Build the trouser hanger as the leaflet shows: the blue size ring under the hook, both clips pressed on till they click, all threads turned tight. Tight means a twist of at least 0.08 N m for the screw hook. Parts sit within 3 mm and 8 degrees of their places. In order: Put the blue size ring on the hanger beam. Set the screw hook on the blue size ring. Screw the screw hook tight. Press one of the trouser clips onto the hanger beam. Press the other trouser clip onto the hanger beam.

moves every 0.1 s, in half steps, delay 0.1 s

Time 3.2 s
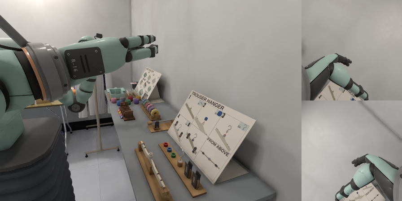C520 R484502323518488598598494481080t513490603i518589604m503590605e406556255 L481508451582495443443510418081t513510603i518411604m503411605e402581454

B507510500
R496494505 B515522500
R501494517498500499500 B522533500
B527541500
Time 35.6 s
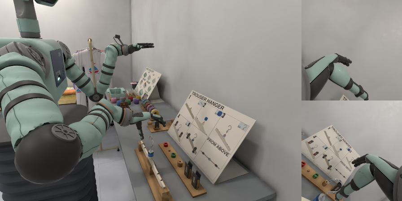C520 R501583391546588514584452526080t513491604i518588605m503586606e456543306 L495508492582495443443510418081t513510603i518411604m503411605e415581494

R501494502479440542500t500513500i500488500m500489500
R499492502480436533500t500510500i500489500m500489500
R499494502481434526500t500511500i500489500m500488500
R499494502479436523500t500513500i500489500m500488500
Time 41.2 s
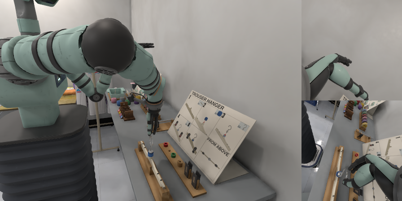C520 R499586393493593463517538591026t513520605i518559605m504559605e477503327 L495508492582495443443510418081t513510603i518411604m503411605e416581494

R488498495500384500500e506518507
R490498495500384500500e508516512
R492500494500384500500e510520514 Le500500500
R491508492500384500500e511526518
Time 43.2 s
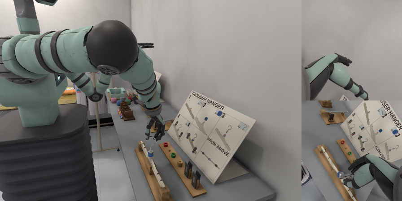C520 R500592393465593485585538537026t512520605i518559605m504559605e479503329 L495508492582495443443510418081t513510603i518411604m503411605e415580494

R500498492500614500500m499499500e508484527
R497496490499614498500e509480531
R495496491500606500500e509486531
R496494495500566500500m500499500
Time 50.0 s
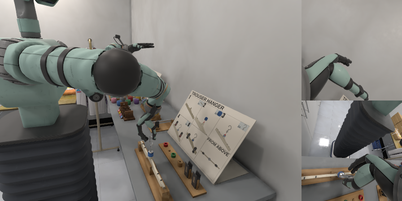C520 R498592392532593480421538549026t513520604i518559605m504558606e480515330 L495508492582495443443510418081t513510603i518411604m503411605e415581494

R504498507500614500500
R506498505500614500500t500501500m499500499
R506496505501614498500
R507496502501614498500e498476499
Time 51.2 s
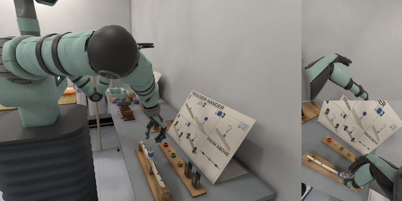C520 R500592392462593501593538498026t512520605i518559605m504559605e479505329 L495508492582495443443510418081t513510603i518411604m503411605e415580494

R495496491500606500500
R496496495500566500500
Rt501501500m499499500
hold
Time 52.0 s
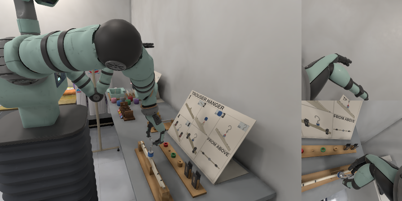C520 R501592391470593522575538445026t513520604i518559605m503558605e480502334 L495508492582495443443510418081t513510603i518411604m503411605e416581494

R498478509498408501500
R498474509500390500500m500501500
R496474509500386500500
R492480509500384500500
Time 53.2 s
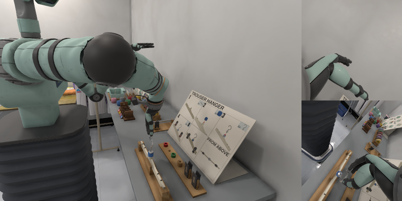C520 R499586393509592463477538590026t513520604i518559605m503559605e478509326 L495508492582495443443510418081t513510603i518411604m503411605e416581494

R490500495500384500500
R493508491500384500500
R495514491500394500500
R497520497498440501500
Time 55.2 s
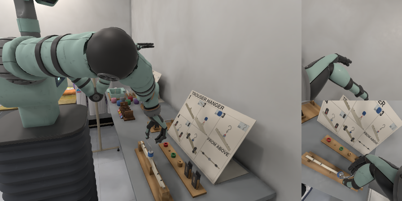C520 R501592392462593501592538498026t513520604i518559605m504559605e478506328 L495508492582495443443510418081t513510603i518411604m503411605e415580494

R495496491498606499500
R496496495500566500500
R498498499500524500500
hold
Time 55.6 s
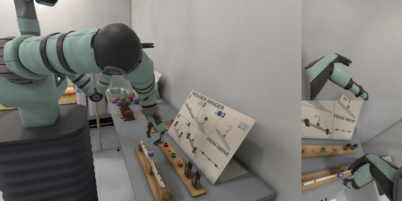C520 R501592391470593523574538444026t513520604i518559605m503558606e480504332 L495508492582495443443510418081t513510603i518411604m503411605e415580494

hold
R498488507500450500500t500501500
R497478511501400502500
R496474509498384501500e488498474
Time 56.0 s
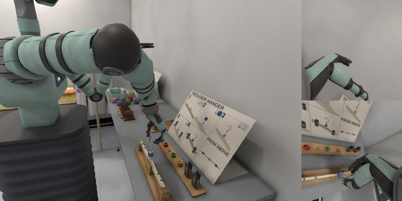C520 R501591392465593514586538465025t513520604i518559605m503558605e480504331 L495508492582495443443510418081t513510603i518411604m503411605e415580494

R495474510500382500500t500499500m500501500
R495480510501384502500t500499500
R492490509501384502500
R490494507502384499500
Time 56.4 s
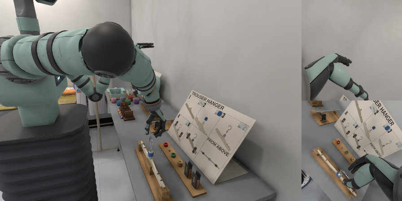C520 R500587393467592481581538544026t513520604i518559605m503559605e477504326 L495508492582495443443510418081t513510603i518411604m503411605e415580494

R488496503500384500500
R488498501500384500500
R488498501501384502500
R487498499501384502500
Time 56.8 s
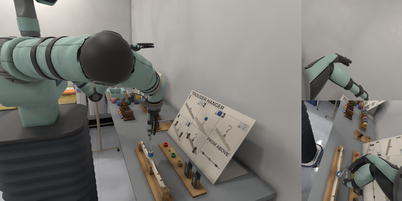C520 R499586393493593463517538591026t513520604i518559605m503559605e477508324 L495508492582495443443510418081t513510603i518411604m503411605e415580494

R489496497500384500500
R490498495500384500500
R490500493500384500500
R493508490498384501500
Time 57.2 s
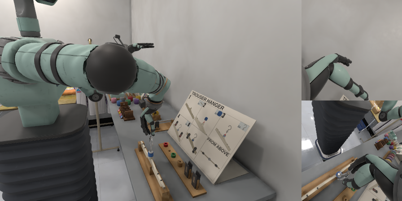C520 R498586392524593471440537571026t513520604i518559605m503559605e478513326 L495508492582495443443510418081t513510603i518411604m503411605e415580494

R495514491498392501500
R497520497500440500500
R498520501500498500500
R499514504499556498500e499502498
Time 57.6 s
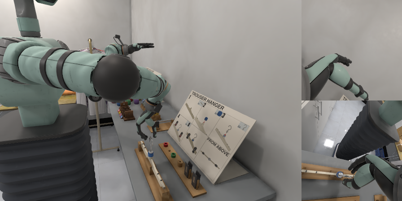C520 R498590392535593490411537526026t513520604i518559605m503559605e479517329 L495508492582495443443510418081t513510603i518411604m503411605e415580494

R500506508499596498500e498486494
R502500508500612500500e494488487
R504494507500614500500e495484489
R506496507499614498500t500501500e495480491
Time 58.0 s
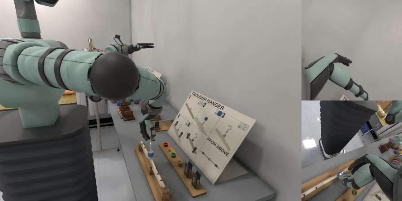C520 R498592392520593468449538577027t513519604i518559605m503559606e479516328 L495508492582495443443510418081t513510603i518411604m503411605e416581494

R506498505499614498500m501499499e497482488
R507496502502612499500
R508496500502612499500m500499500
R508498498501614498500m500498500
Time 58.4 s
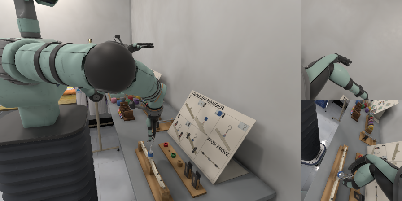C520 R499592393489592463526538589027t512519604i518559605m504560605e478512326 L495508492582495443443510418081t513510603i518411604m503411605e416580494

R505498496499614498500
R505496494500614500500
R503496495500614500500t501502500
R502498493499614498500
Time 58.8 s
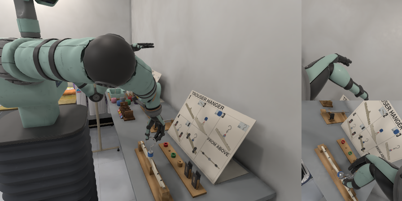C520 R500592392465592484584539538027t512519604i518559605m504559605e478509326 L495508492582495443443510418081t513510603i518411604m503411605e415581494

R500498492499614498500
R497496490499614498500
R495496491499606498500
R496498495499566498500
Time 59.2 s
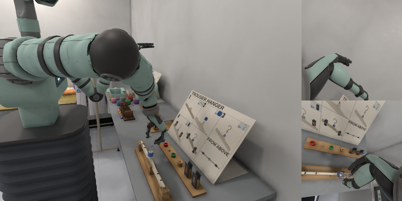C520 R501592391466593516584538461026t513520605i518559605m504559605e479507330 L495508492582495443443510418081t513510603i518411604m503411605e415581494

R498498499498524501500m499499499
hold
hold
Rm500499500
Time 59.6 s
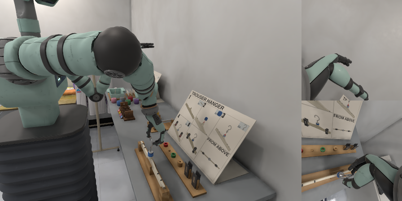C520 R501592391470593522574537444025t513520605i518559605m503558605e480506332 L495508492582495443443510418081t513510603i518411604m503411605e415581494

R497496503500492500500
R498488507502452499500
R498480509502408499500t501500500
R498476509500388500500t500499500m500501500
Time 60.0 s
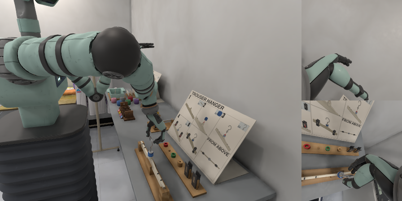C520 R501591392465593514586538465024t513521605i518559605m503558605e480506331 L495508492582495443443510418081t513510603i518411604m503411605e415581494

R495476510500384500500e488496479
R492482509500384500500 Le500500500
R492488509501384502500
R491488507500384500500
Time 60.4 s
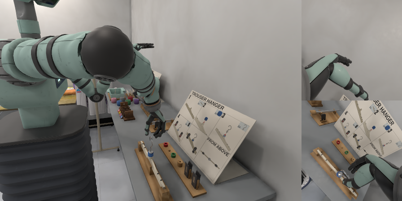C520 R500587393467593482581538544026t513520605i518559605m503559605e477506326 L495507492582495443443510418081t513510603i518411604m503411605e416581494

R488498503500384500500
R488498501500384500500
R488498501500384500500
R487498499500384500500
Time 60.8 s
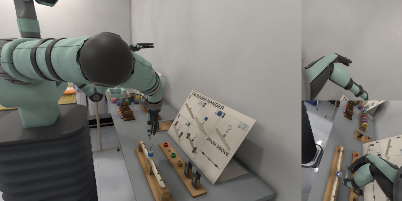C520 R499586393493593463517538591026t513520605i518559605m503559605e477509324 L495508492582495443443510418081t513510603i518411604m503411605e415581494

R489498497500384500500
R488498495500384500500
R491500492500384500500
R493508491498384501500
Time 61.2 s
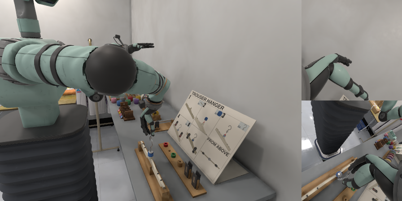C520 R498587392524593472441537571026t513520605i518559605m503559605e478513326 L495508492582495443443510418081t513510603i518411604m503411605e415581494

R495514491498392501500
R497520497500440500500
R496520501499498498500
R497514505498556499500
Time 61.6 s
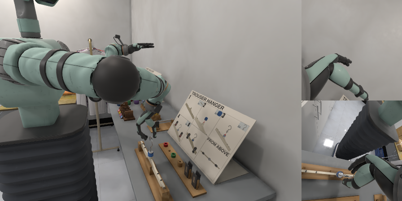C520 R498591392535593490411537526026t513520605i518559605m503559605e479518329 L495508492582495443443510418081t513510603i518411604m503411605e415581494

R500504508500596500500
R504498507500610500500
R504498507500614500500
R506498507501614498500
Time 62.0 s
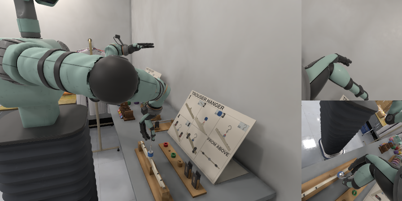C520 R498592393520593468449538577026t513520605i518559605m503559605e479518327 L495508492582495443443510418081t513510603i518411604m503411605e415581494

R507496504501614498500
R507496502502614499500t500501500m500500501e495478491
R508498500502612499500
R508498498500614500500
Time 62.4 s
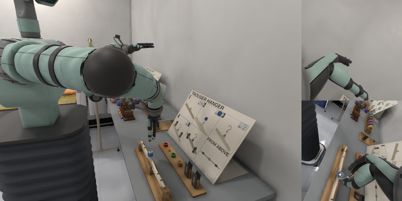C520 R499592393489593464527538589027t512519605i518559605m503559605e477514325 L495508492582495443443510418081t513510603i518411604m503411605e415581494

R505496496500614500500m501499500
R505496494502614499500
R504498493500614500500
R502498493500614500500t501502500
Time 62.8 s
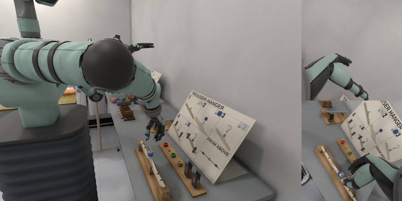C520 R500592392465593485585538537027t512519605i518559605m504559606e477511325 L495508492582495443443510418081t513510603i518411604m503411605e415581494

R500496494499614498500
R498496492500616500500m499499499e512482528
R495498491500608500500
R494498495498568501500
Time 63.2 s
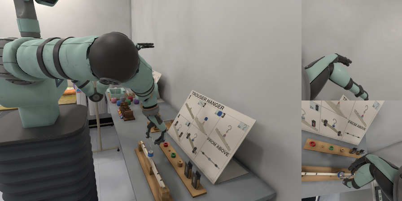C520 R501592392466592518583538460026t512520605i518559605m504559605e479508329 L495508492582495443443510418081t513510603i518411604m503411605e415581494

R496496499498520501500
R499490502500480500500t501501499m500499500
R499486504500458500500t501500499
R499488502500468500500t500499500
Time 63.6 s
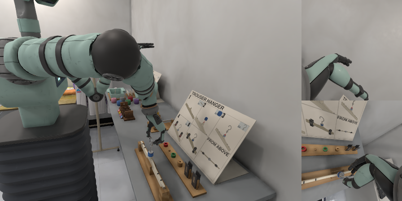C520 R501591392468592520580538453024t513521604i518559605m503558605e480507330 L495508492582495443443510418081t513510603i518411604m503411605e415581494

hold
R496496501500498500500m500501500
hold
R499496502499492498500t500503500i500497500m500498500
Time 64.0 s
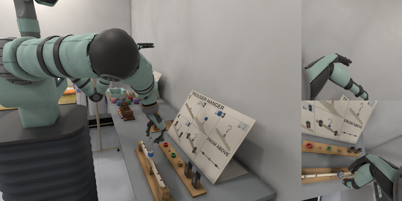C520 R501591392466593516584538461026t513520604i518559605m503558605e479507329 L495508492582495443443510418081t513510603i518411604m503411605e415581494

R499486504498450499500t500504500m500499500
R498478507498408501500t501512497i500492498m500496499
R494480508498390501500t500502500i500498500m500499500
R492484509500386500500t500509497i500494498m500496499
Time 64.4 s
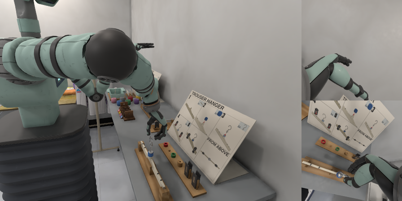C520 R501588392462593498593538503015t513527603i518553604m503556605e478507327 L495508492582495443443510418081t513510603i518411604m503411605e415581494

R492490509501386502500t499495501i500503501m500500501
R491496507501384502500
R491496505500386500500
R488498503500386500500
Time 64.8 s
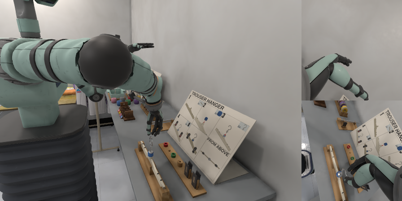C520 R500587393477592470556538573018t513525604i518555605m503555605e477509324 L495508492582495443443510418081t513510603i518411604m503411605e415581494

R488498501501386502500
R487496499500386500500
R489498497500386500500
R490498495498386501500
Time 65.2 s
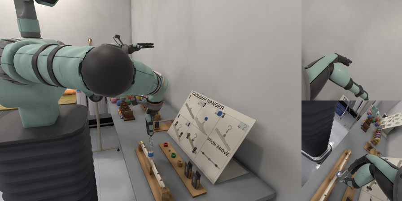C520 R499587393508593463481538591020t512523604i518556605m503556606e477513324 L495508492582495443443510418081t513510603i518411604m503411605e415581494

R490500493498384501500
R491502492498384501500
R496512493498386501500
R498520492498396501500e510518522
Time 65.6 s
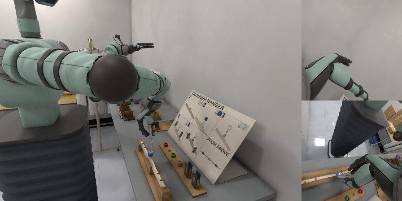C520 R498588392533593482418538543020t512523604i518556605m503556606e479517327 L495508492582495443443510418081t513510603i518411604m503411605e415581494

R497522497500442500500
R496522501500498500500
R499512504499556498500
R500504508499598498500
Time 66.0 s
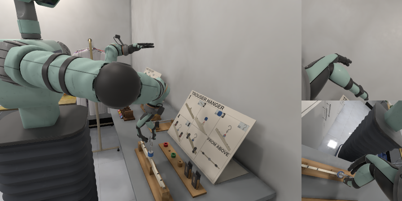C520 R498593392536593492409537519020t512523604i518556605m503556606e480521330 L495508492582495443443510418081t513510603i518411604m503411605e416581494

R500500508500614500500
R504498507502616499500
R506498507501616498500
R507498504499616498500
